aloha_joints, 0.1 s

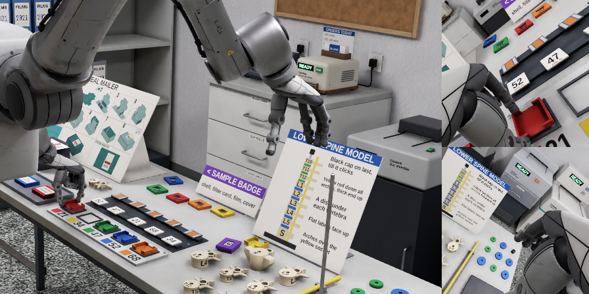R joints 4 139 -22 138 71 -19 68, 487 -426 401, 0 0 -100, 100 0 0, 104, tips 9 -10 133, 25 112 135, 7 113 135, -11 113 131. L joints -3 67 -43 123 5 -52 72, 452 376 31, 1 -1 -100, -100 -5 -1, 21, tips 14 -24 134, 17 -75 135, 7 -48 68, -11 -47 61. Torso joints 812. Base. Camera -470 -1332 782, 62 73 -29, 77 -64 5
[-0.050, 1.167, -0.748, 2.155, 0.084, -0.906, 1.263, 0.21, 0.014, -0.024, 0.134, 0.017, -0.075, 0.135, 0.007, -0.048, 0.068, -0.011, -0.047, 0.061, 0.075, 2.424, -0.389, 2.402, 1.242, -0.337, 1.184, 1.00, 0.009, -0.010, 0.133, 0.025, 0.112, 0.135, 0.007, 0.113, 0.135, -0.011, 0.113, 0.131, 0.812, 0.000, 0.000, 0.000]

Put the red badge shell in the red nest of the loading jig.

[-0.053, 1.157, -0.750, 2.143, 0.076, -0.899, 1.261, 0.06, 0.014, -0.038, 0.131, 0.018, -0.060, 0.132, 0.007, -0.048, 0.068, -0.011, -0.047, 0.061, 0.075, 2.424, -0.389, 2.402, 1.242, -0.337, 1.184, 1.00, 0.009, -0.010, 0.133, 0.025, 0.112, 0.135, 0.007, 0.113, 0.135, -0.011, 0.113, 0.131, 0.812, 0.000, 0.000, 0.000]
